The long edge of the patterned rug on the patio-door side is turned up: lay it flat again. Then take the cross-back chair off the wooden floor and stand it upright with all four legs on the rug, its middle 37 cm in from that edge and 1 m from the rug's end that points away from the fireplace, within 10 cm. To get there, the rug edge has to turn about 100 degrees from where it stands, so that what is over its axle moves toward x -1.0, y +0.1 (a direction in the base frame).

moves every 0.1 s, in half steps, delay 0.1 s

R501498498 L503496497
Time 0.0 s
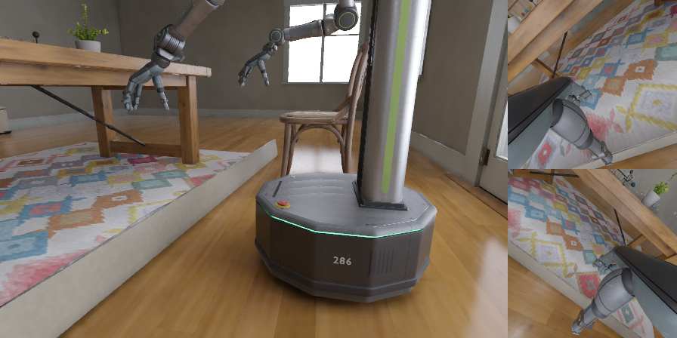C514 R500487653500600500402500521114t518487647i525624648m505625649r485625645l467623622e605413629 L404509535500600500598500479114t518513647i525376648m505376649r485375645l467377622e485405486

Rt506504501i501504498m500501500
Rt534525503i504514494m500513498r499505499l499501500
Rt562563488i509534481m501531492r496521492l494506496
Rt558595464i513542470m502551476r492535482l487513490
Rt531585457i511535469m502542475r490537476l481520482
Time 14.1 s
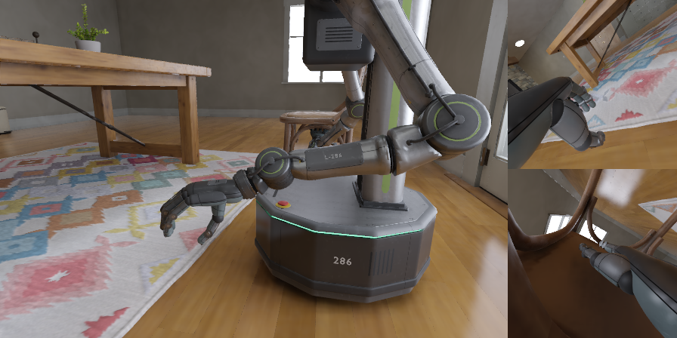C514 R603534698520407532513535593058t582604603i541673612m507687616r473676612l442647598e623512616 L465571406458591498590542504055t518481648i525408649m505408649r485407645l467405630e591512391

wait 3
L500502498
hold
L498502499
hold
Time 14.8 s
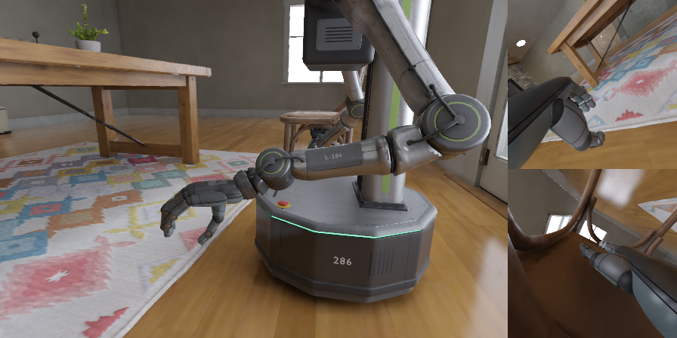C514 R603534698520408533513535593058t582604603i541673612m507687616r473676612l442647598e623512616 L465572406457590498590543505055t518481648i525408649m505408649r485407645l467405630e591512391

hold
hold
R501482498506500499500
R501466496510500500500
R501452496516498500500
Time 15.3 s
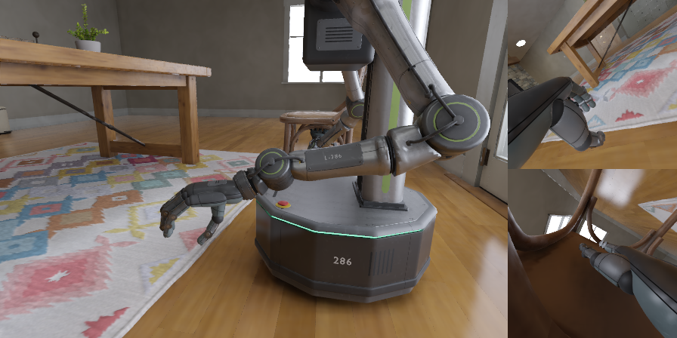C514 R604534698520407532513535593058t582604603i541673612m507687616r473676612l442647598e623512616 L464572406457590498590543504055t518481648i525408649m505408649r485407645l467405630e591512391

R501450494519498502500
R499450494521498501500
R499446496521500501500l499500500
R498436499t500498502m500499500r499497504l499498502
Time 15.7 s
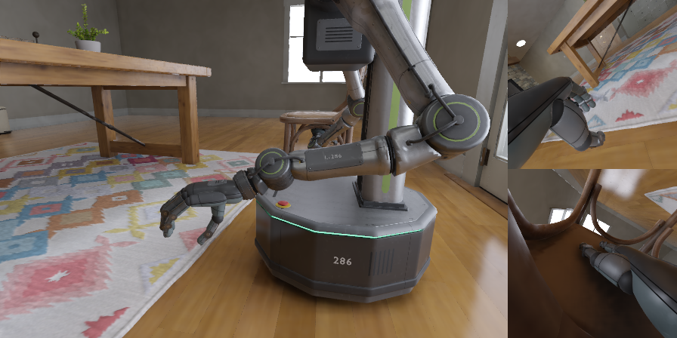C514 R604528697520405525512528595057t582606601i541673612m507688615r474678608l442649595e625510618 L464572406457590498590543504055t518481648i525408649m505408649r485407645l467405630e591512391

R498422499t500497504
R496404499515498503500t501495505i500501499m500498503r498493510l498495507
R492390500t500493508m499497505r498491513l498493509
R480378503523496501500t500492510m499495507r498489515l498491511
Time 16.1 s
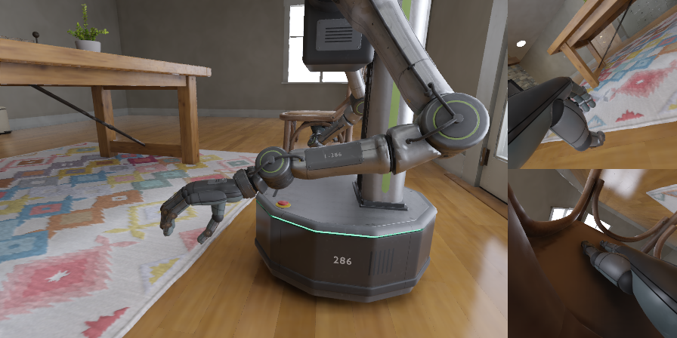C514 R603523697520406527513529595056t582609596i541675609m507692609r474682601l442653589e630507618 L464571406457590498590543504055t518481648i525408649m505408649r485407645l467405630e591512391

R460376505525494500500i500498503m499493510r498488517l498490513
R430396508527492500500t499491512i500497503m499490513r498487518l498490513
R404426512527490502500t500489513i500497503m499490513r497485519l498490513
R387452516527486502500t499489513m499490513l498488513
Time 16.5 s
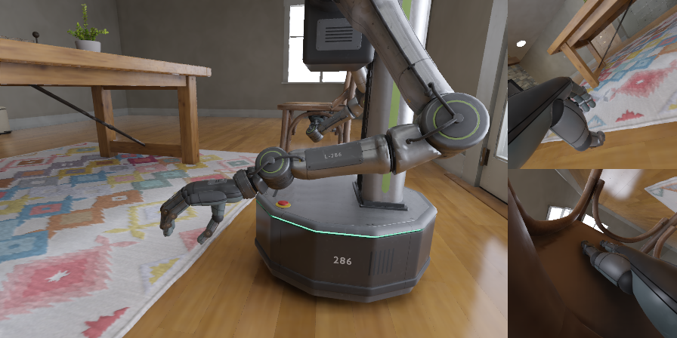C514 R596508698520406529510531595055t582608598i541674611m507689612r474680606l442650593e634500623 L464571406457590498590543504055t518481648i525408649m505408649r485407645l467405630e591512391

R380462516525486502500t499489513i500501500m499491511r497486516l498489512
R380462514523484501500m499492510r498486516
R379460512523484501500t499490512
R380462514521486501500t499490512r499487514l499491510
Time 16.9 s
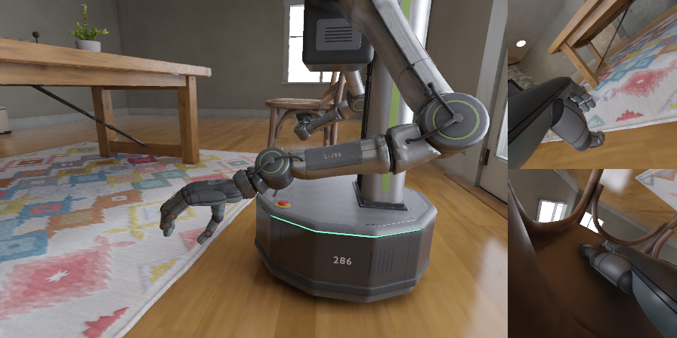C514 R579508700519406528504529595056t582606600i541674611m506686617r472677610l441647597e625505625 L464571406457590498590543504055t518481648i525408649m505408649r485407645l467405630e591512391

R378462514521486501500t499489512
R378460514521486501500m501495507l499492509
R378460514521484501500m501496505
R378458514521484503500t499490511l499493508
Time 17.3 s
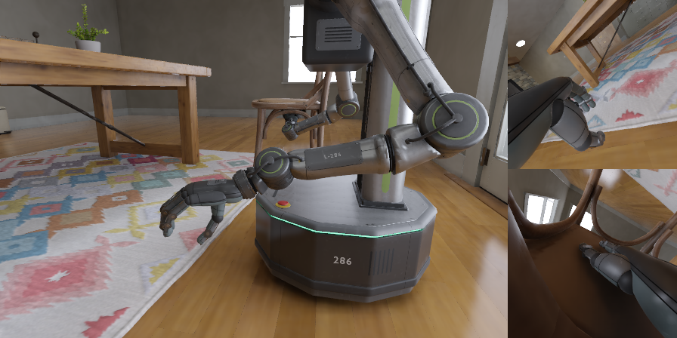C514 R560508702517406529498529596057t582605602i541674611m506685619r472675612l441646599e612511627 L464571406457590498590543504055t518481648i525408649m505408649r485407645l467405630e591512391

R380458514519484504500m501498503
R388458512519486504500m501499501l499493507
R400458511519488504500m501500500r499489512
R415458507519490504500m501501499r499490512
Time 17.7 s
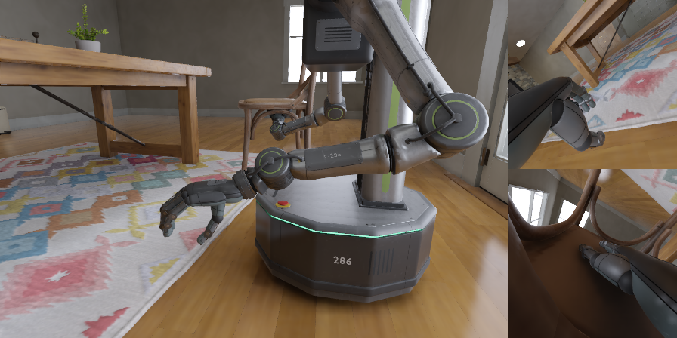C514 R540508705514406530491529595057t582604604i541674611m507684620r472675612l441646599e598516628 L464572406457590498590543504055t518481648i525408649m505408649r485407645l467405630e591512391

R430456506520490506500m501501498l499493507
R446456504r499491511
R458456504520494506500m500501497l500494506 L501502498
R476456502m500503495r499492509
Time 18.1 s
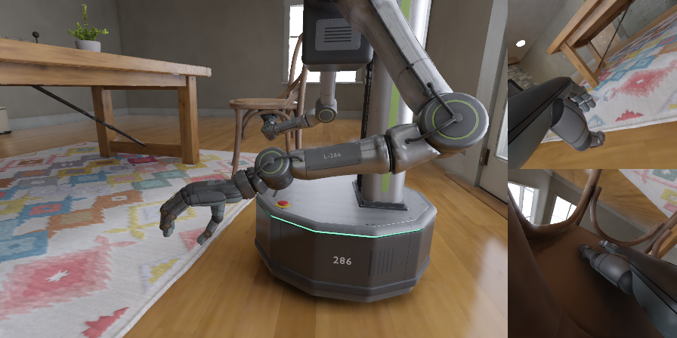C514 R527508706512406531486529595057t582604603i541674611m507684620r472675613l441645600e588517628 L464572406457590498590543504055t518481648i525408649m505408649r485407645l467405630e591512391

Rm500504494r500492509l500495504
Rt500490510m500505492r500493508l499496503
Rt500490509m500506490l499497501
Rm500503496r499493507l499498500
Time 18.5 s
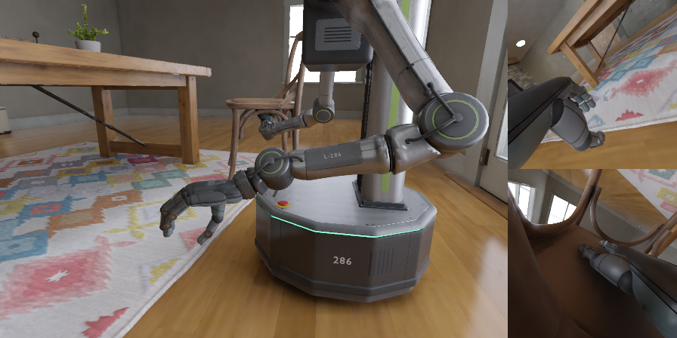C514 R524508707512406532485530594057t582604603i541674611m507685619r473674614l441645600e586518628 L464572406457590498590543504055t518481648i525408649m505408649r485407645l467405630e591512391

Rt500491509m500501498r499494506l498500497
Rt500491509r498492508
Rm499502498r498492508l498500499
R502458500522500507500m499502497r497492509l498500500
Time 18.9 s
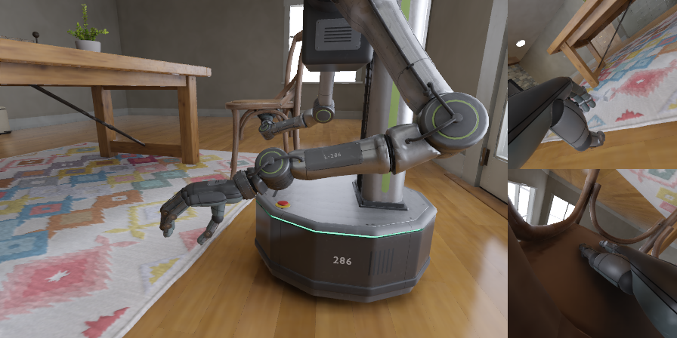C514 R524508707511406532485530594058t582604602i541674611m508687616r474678608l441649593e586518628 L464572406457590498590543504055t518481648i525408649m505408649r485407645l467405630e591512391

Rt500492509m499500499r497492509l499496506
Rm499497503r496491510l500494509
Rm499496505r496490512l500492512
Rt502490509m499496506r496490511
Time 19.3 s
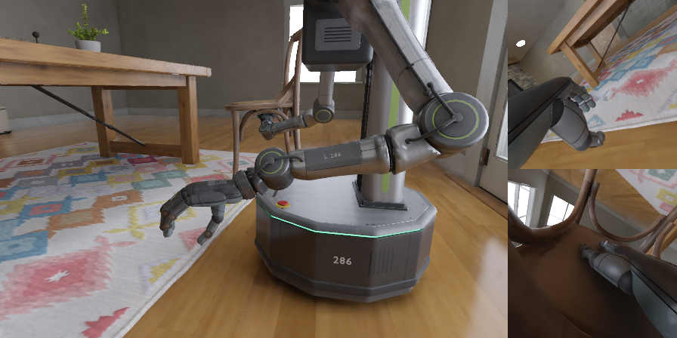C514 R524508707511406532485530594058t580605603i541674611m507689612r474680605l440652590e586518628 L464572406457590498590543504055t518481648i525408649m505408649r485407645l467405630e591512391

Rt503490509m499495507r496490511l500491512
Rr496490511l500490513
Rm499495507r496491511l500489514
Rt504488509m499495508r496487515l501488515 L501506498
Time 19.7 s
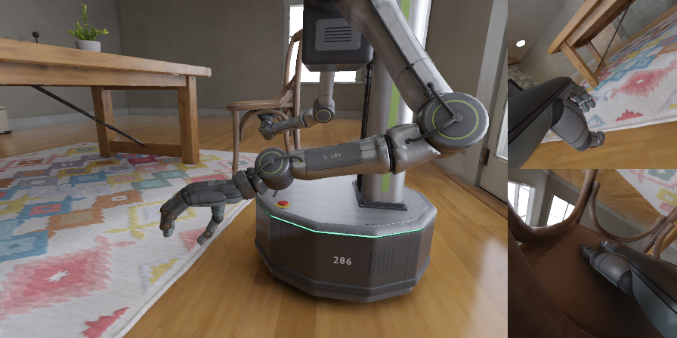C514 R524508707511406532485530594057t580606602i541674611m507689613r473680604l441651591e586518628 L464572406457590498590543504055t518481648i525408649m505408649r485407645l467405630e591512391

R504456499t505488509m499494508r496487516l501488516e483498523 L501512498e500510502
Rt505488509m499494509r496486517l501487516e487502526 L501518498e500518502
Rt505488509m499494508r496488515l501487516e490508529 L500524498e500526500
Rt505488509r496488514e493512530 L500528498e500530500
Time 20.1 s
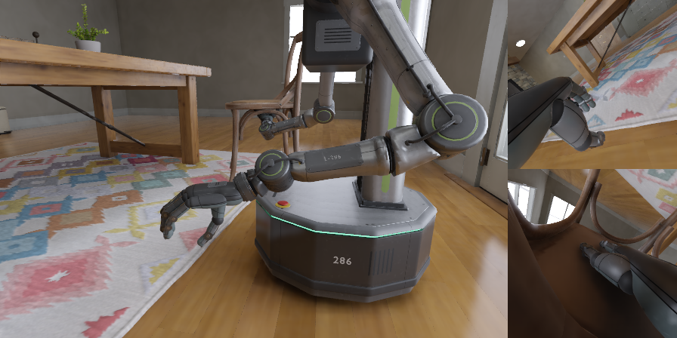C514 R524508707511406532485530594057t582606601i541674611m507687615r473678608l441649595e587518629 L464573406457590498590543504055t518481648i525408649m505408649r485407645l467405630e591513391

R502456500t505488509m499495506l501489513e495514532 L500534498e500536500
Rr496489512l501490511e498518533 L502540500e500540500
Re500520535 L502544500e500544502
Rt504488510m498497504l501490510e502522536 L501548498e500548502
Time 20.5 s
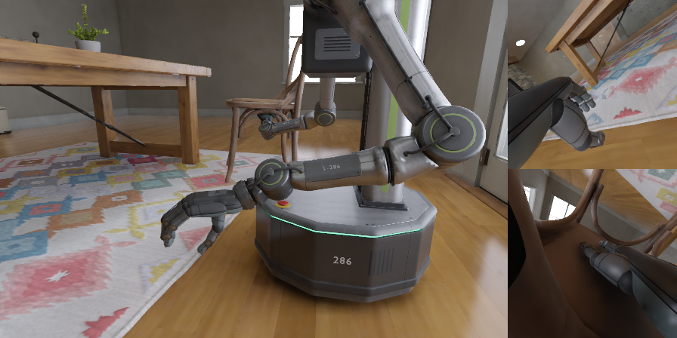C514 R524508707512406532485530594055t583606599i541674611m507686618r473675612l441645600e589522631 L464578406457590498590543504055t518481648i525408649m505408649r485407645l467405630e591518391

Rt503487511l501490509e503522538 L501552498e500552500
Rt502487512m498499502r496493508l500492507e501524541 L500556498e498554500
Rl500495504e503524540 L500558498e499556502
Rt501487513m499500500r497495506l499497502e503522540 L500560500e499556502
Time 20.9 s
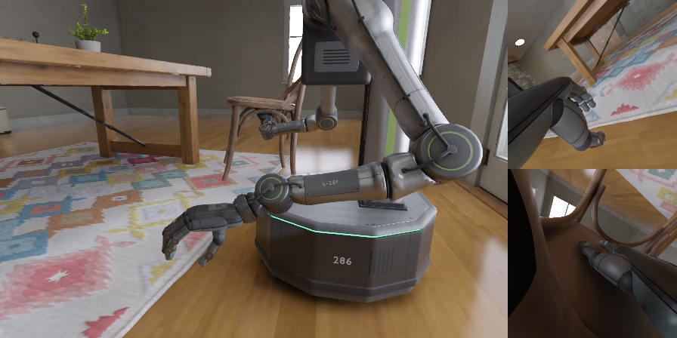C514 R524508707512406532485530594056t586606598i541674611m506685619r472673615l443642605e592528634 L464586406457590498590543504055t518481648i525408649m505408649r485407645l467405630e591527391

Rt500487514m499501499r498495505l498499500e503520540 L502560500e499556502
Rm499501498r498495505l497500499e502520543 L502560500e499556502
Rt499488514r499495506l497500498e502518543 L500558498e500556502
Rt500489512m499499501r499495506l496501497e500518543 L500556498e500556500
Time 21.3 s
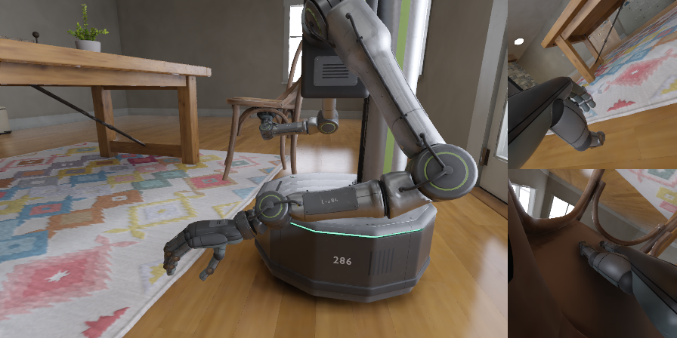C514 R524508707512406532485530594057t585605598i541674611m506687616r471675612l443644602e594533638 L465596406457590498590543504055t518481648i525408649m505408649r485407645l467405630e591536391

Rt500489512m500499502r499494507l496502495e500516543 L500554498e500556500
Rt499489512r499493508l495502494e498516544 L502552500e500554498
Rt499490512l495502494e495514542 L502548500e501552498
R503458497t499490512m500497503l495502494e495510538 L502542500e501546498
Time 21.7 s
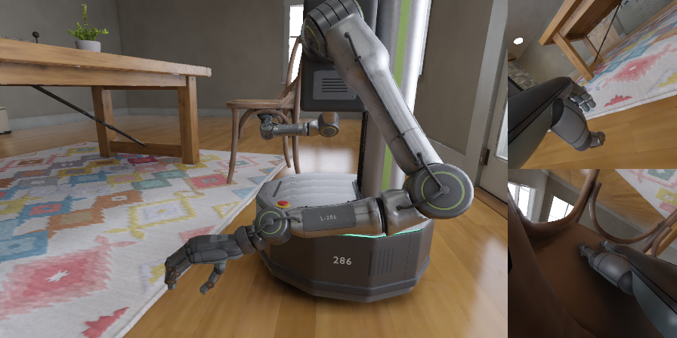C514 R524508707512406532485531594059t584604600i541674611m506688615r472678608l442649595e596537642 L464605406457590498590543504055t518481648i525408649m505408649r485407645l467405630e591545391

Rt499490512e492508535 L500538498e500540498
Rt498490511m500496505r498490512e491504531 L500534498e500532500
R501458498t498491510r498489513e488500527 L500528500e498526500
Rm500495506r498489513e487498524 L500522500e500520500
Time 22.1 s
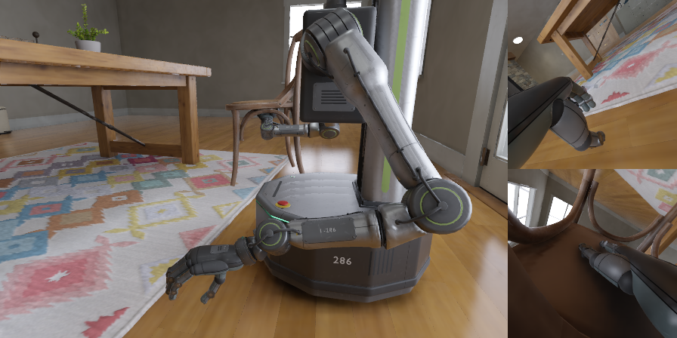C514 R524508707511406533485531594060t583604603i541674611m507689613r473680605l439652590e598540646 L464611406457590498590543504055t518481648i525408649m505408649r485407645l467405630e591552391

Rm500495507r498489512 L500514500e500514500
Rt499493508m500495507l498499500
Rt498494508r498489513
Rt497494508m500493509r498489513l499498503
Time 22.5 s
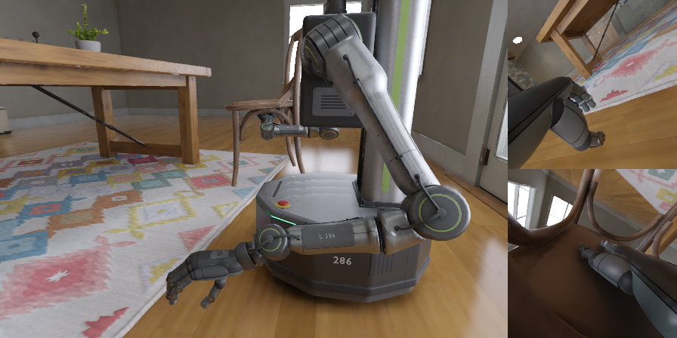C514 R524508707511406532485530594060t582603603i541674611m507690612r472681603l439653588e598542647 L464614406457590498590543504055t518481648i525408649m505408649r485407645l467405630e591555391

Rt497494508m500492511r499485518l499497504
Rt497495508m500491512r499484520l499496505
Rt496496508r499483522l500496506
Rm501490512r500482522l500496506
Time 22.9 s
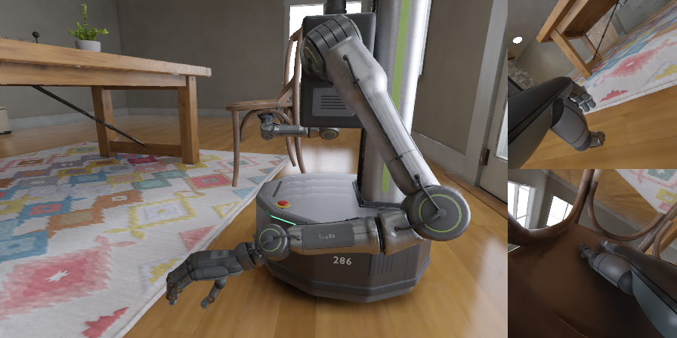C514 R524508707511406532485531594060t581604603i541674611m506690612r472681603l439653588e598542648 L464614406457590498590543504055t518481648i525408649m505408649r485407645l467405630e591555391

Rm501490512r499484520
R500460498r500483520l500497504
R491460498523498509500t496496507m500491511r500483520
R477460499522496507500r500482520l500498502
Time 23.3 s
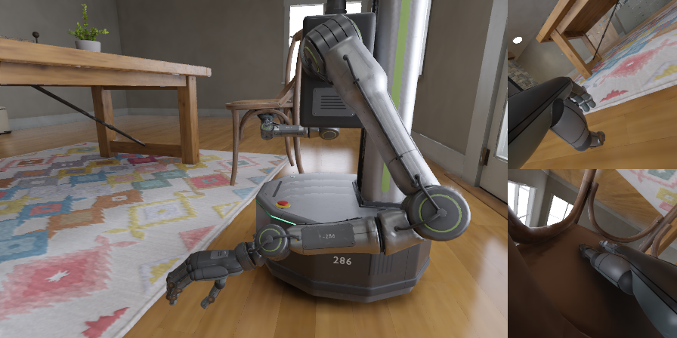C514 R524508707511406532485530594058t582604603i541674611m507687615r472679607l439650592e598542648 L464614406457590498590543504055t518481648i525408649m505408649r485407645l467405630e591555391

R461458501522492507500r500482521l500498502
R445456502522490507500t495496507r500481521l500499501
R429456504522486507500
R415456505522482507500t495497507r500480521
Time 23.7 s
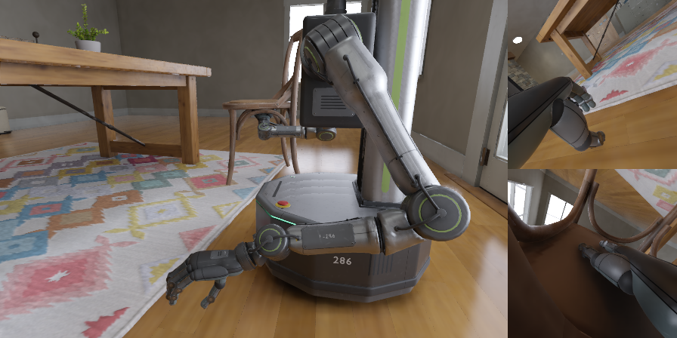C514 R518508708511406532482530594058t583604603i541674611m507687616r473678608l440649594e593544647 L464614406457590498590543504055t518481648i525408649m505408649r485407645l467405630e591555391

R399456507522480507500l500500499
R387454508520478508500r499480521l500501498
R379454510520476508500t494497507l500501497
R377452508518476508500t495496507m498493509l500502496
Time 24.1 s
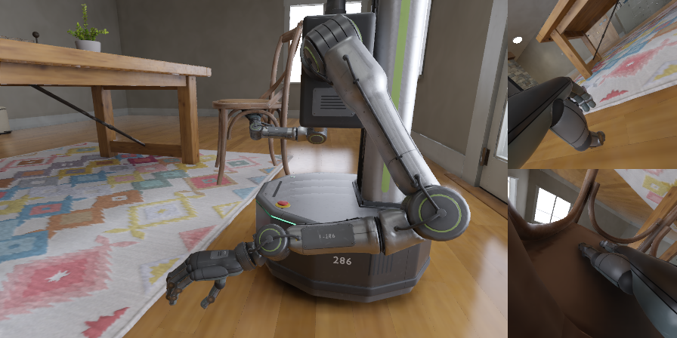C514 R502508709509406532473529592058t584605602i541674611m508686617r473677609l440649595e581548645 L464614406457590498590543504055t518481648i525408649m505408649r485407645l467405630e591555391

R377452510518474508500r499479522
R379452510518476508500t494497507l500502496
R379450510518476508500r500478523
R377448510518476508500r500477524l500502496
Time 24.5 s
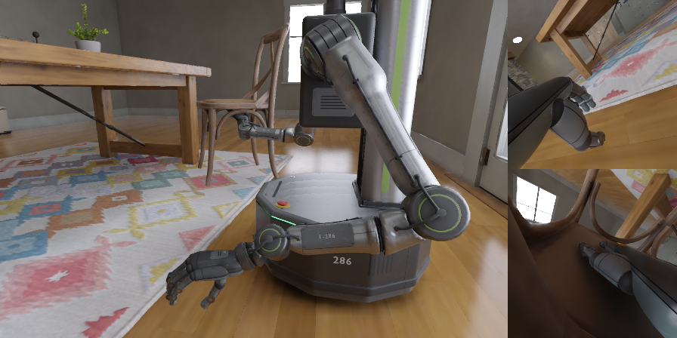C514 R482508712505406533462529588058t583605601i541674611m507687616r472678608l440650593e564549643 L464614406458590498590543504055t518481648i525408649m505408649r485407645l467405630e591555391

R377448510517476510500m499492510r501477524l500502496
R381448511517476510500r501476524l500502496
R389446509515478511500t494497508r501476525l500502496
R399446509515480511500r501475525l500502495
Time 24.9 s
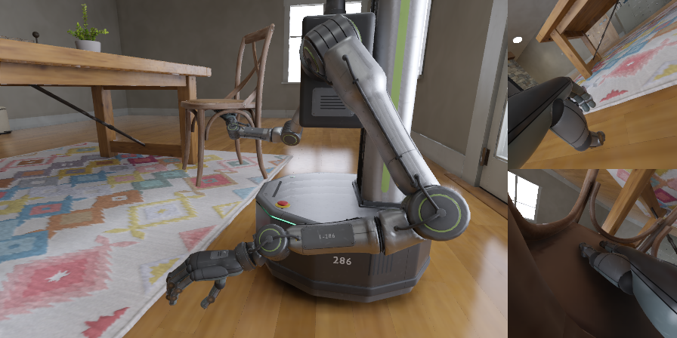C514 R461508714501406533451528583058t583605601i541674611m507687616r472678608l441650593e548548641 L464614406458591498590543504055t518481648i525408649m505408649r485407645l467405630e591555391

R411444506515482513500m499491510
R423444506515484513500r502474526l500502496
R439442504515488513500m500491510l500498503
R451442501513490513500r502473526l500497504
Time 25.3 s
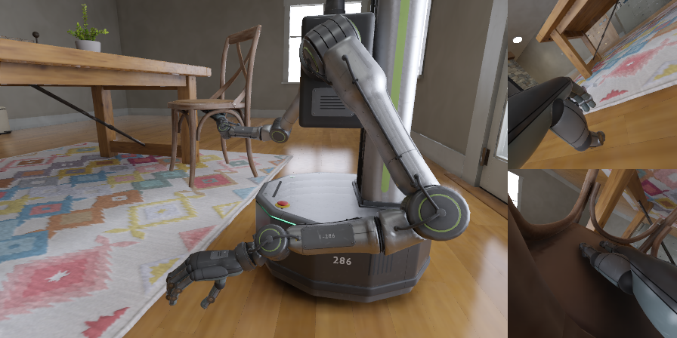C514 R444508716497406533443529577057t583605602i541674611m506687616r472678608l441651593e534544640 L464614406458591498590543504055t518481648i525408649m505408649r485407645l467405630e591555391

R465442500514494515500l500498503
R477446499514496517500r503473526l500498502
R491456498514498517500m500493508
R499472496
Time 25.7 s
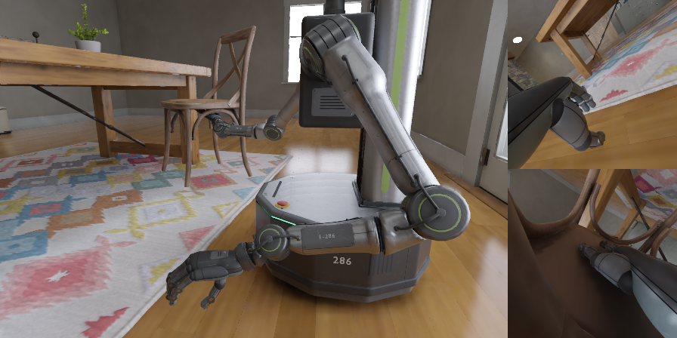C514 R436508717494406533439530574057t583605601i541674611m506685618r471676611l441648597e527541639 L464614406458590498590543504055t518481648i525408649m505408649r485407645l467405630e591555391

R505488497m500495507
R505500497r504476523
R505506497m500496505
R505508495m500496504l499501498
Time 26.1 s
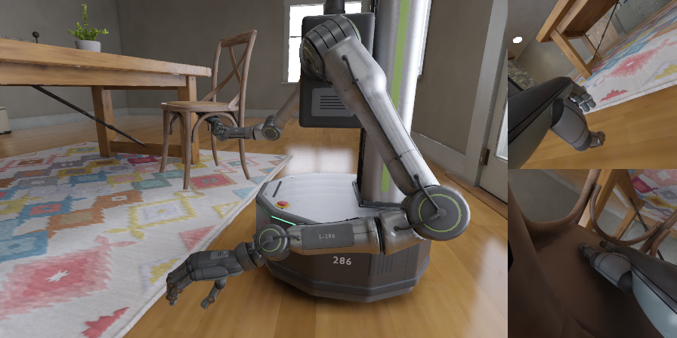C514 R436513717494406533439529573057t584605601i541674611m507685619r472675613l442646599e525541638 L464614406458590498590543504055t518481648i525408649m505408649r485407645l467405630e591555391

R507506494m500497503r504477522l499501497
R507500496t493498507l499501497
R505490497511502514500r503478521l499502495
R505480495509502510500t492498507m499498501l499503494
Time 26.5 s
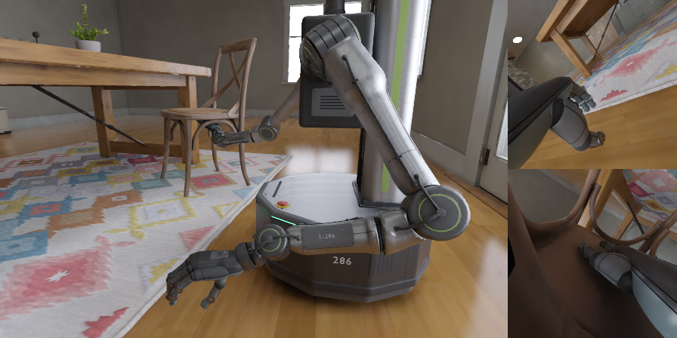C514 R435524717493406533439530573057t584604602i541674611m507684620r472675613l442647599e520540635 L464614406458591498590543504055t518481648i525408649m505408649r485407645l467405630e591555391

R507480494506504509500t493498507m499499500r503478521l498503493
R508484498506504507500m499499499r503479520l498504492
R506490501503504505500m500500498l500501498
R504500499501504504500m501502495r505481519l501500501
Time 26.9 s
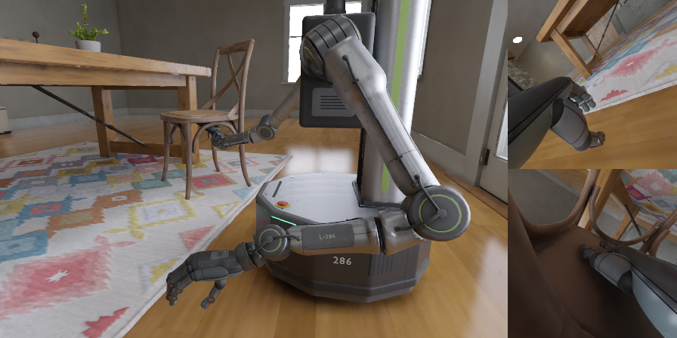C514 R435526717492406533439531573056t581604604i541674611m506684620r471674614l440648596e519540634 L464614406457590498590543504055t518481648i525408649m505408649r485407645l467405630e591554391

R504510499500504502500m501504496r505483517
R504518499500502498500t498499502m501501500r505485514l500500499
R506524501497502497500t499499501m500501500r504488511
R506528501497502497500t503501497r503492508
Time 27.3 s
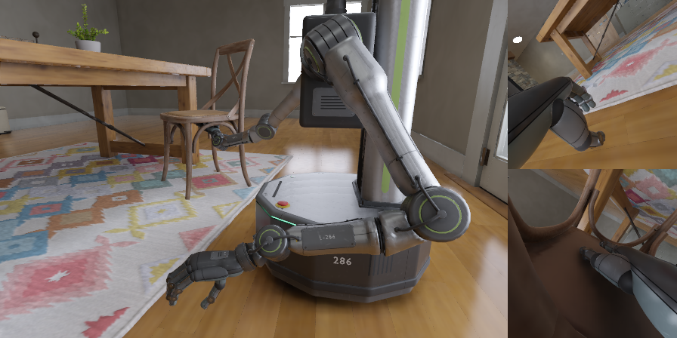C514 R434528717490407535440534573059t577603608i541674611m507686617r474666622l441647597e518539633 L464615406457590498590543504055t518481648i525408649m505408649r485407645l467405630e591555391

Rt504502496r501495504
R503514497t504502496r500501499l500500501
Rr497513487
Rr497514485l500500501
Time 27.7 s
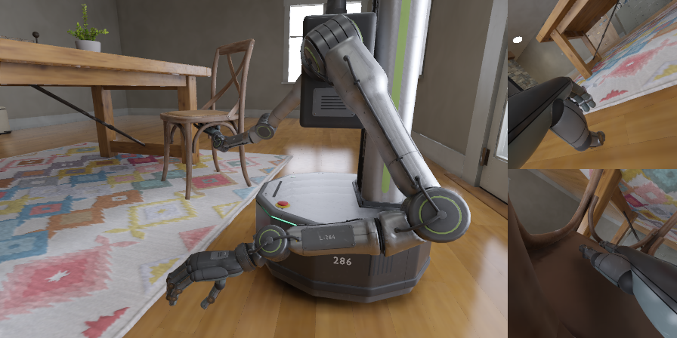C514 R435531718490407536441535573058t581604604i541674611m507687616r476660628l441648597e516539633 L464615406457590498590543504055t518481648i525408649m505408649r485407645l467405630e591555391

Rr497511487
R501500498
R505510486496502501500
R512522471492502500500
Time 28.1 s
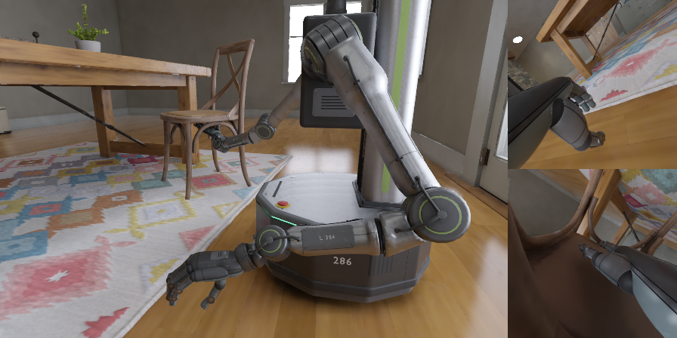C514 R435532718490407536441535573058t581605604i541674611m507687616r473675612l441647598e516539632 L464615406457590498590543505055t518481648i525408649m505408649r485407645l467405630e591555391

R520534452485504499500
R527536440483502496500
R530536434480502494500
R535532430477502491500
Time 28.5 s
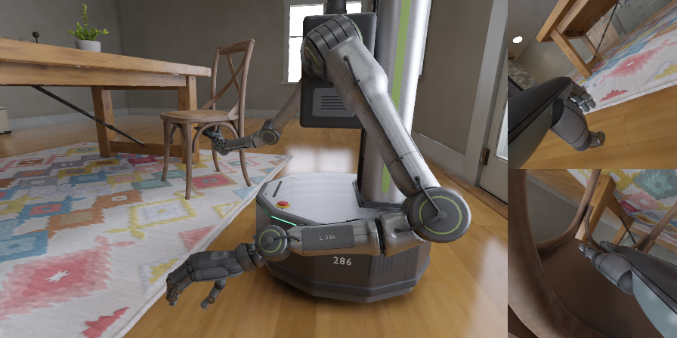C514 R437537712490410542443540572058t581605604i541674611m507687616r472676611l441647598e524547629 L464615406457590498590543505055t518481648i525408649m505408649r485407645l467405630e591555391

R541526429473500492500
R549518427473498490500
R554512422473498488500
R561504416474500486500
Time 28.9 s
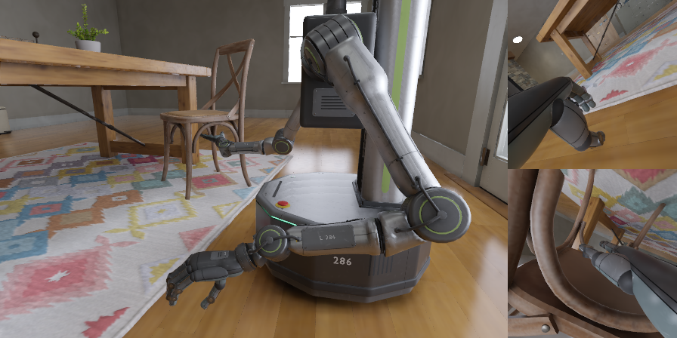C514 R443543701485418555446553565058t581605604i541674611m507687616r472676611l441647598e540558623 L464615406457590498590543504055t518481648i525408649m505408649r485407645l467405630e591555391

R567498406475500481500
R571492397478500474500
R575488390483500469500
R576486386486498466500
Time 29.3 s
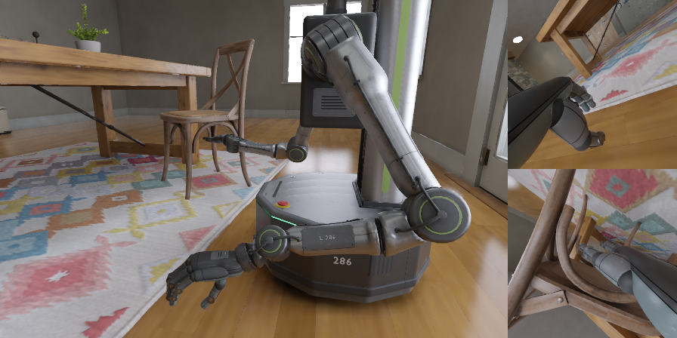C514 R453544687477430567452569555058t581605604i541674611m507687616r472676611l441647598e556566616 L464615406457590498590543504055t518481648i525408649m505408649r485407645l467405630e591555391

R575484388486498466500
R564486405489498472500
R551488427491498479500
R531492458
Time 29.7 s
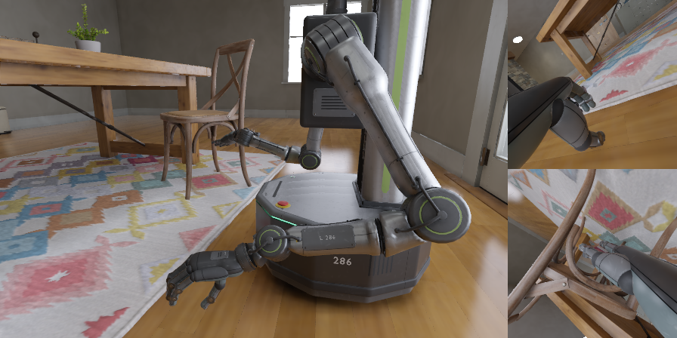C514 R465543669463443573466582547058t581605604i541674611m507687616r472676611l441647598e569572604 L464615406457590498590543505055t518481648i525408649m505408649r485407645l467405630e591555391

hold
R505498497502502500500
hold
hold
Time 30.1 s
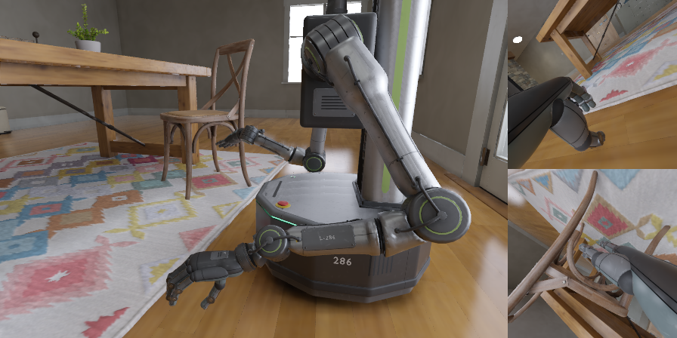C514 R468542664459446574470584545058t581605604i541674611m507687616r472676611l441647598e572574599 L464615406457590498590543505055t518481648i525408649m505408649r485407645l467405630e591555391

R500498500
hold
hold
hold
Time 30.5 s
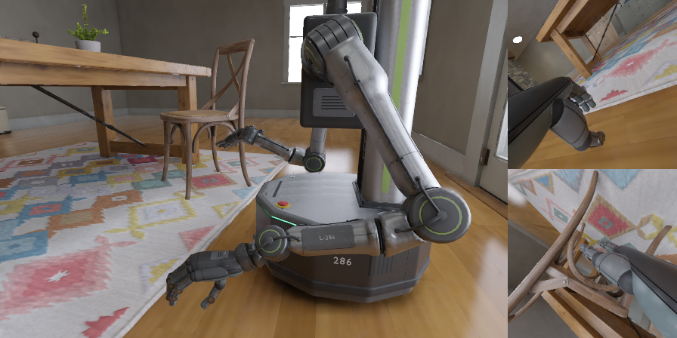C514 R468542664460446574470584545058t581605604i541674611m507687616r472676611l441647598e572574599 L464615406457590498590543505055t518481648i525408649m505408649r485407645l467405630e591555391

hold
hold
hold
hold
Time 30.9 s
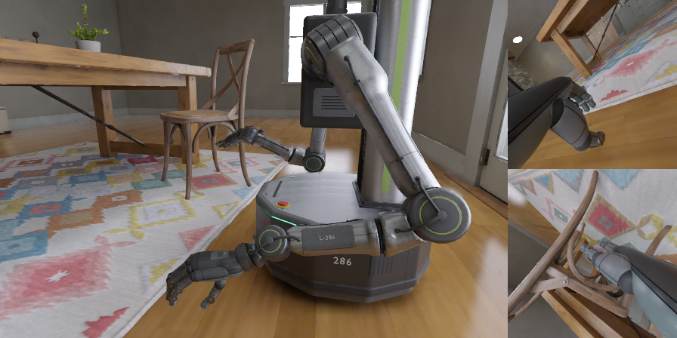C514 R468542664460446574470584545058t581605604i541674611m507687616r472676611l441647598e572574599 L464615406457590498590543505055t518481648i525408649m505408649r485407645l467405630e591555391

done
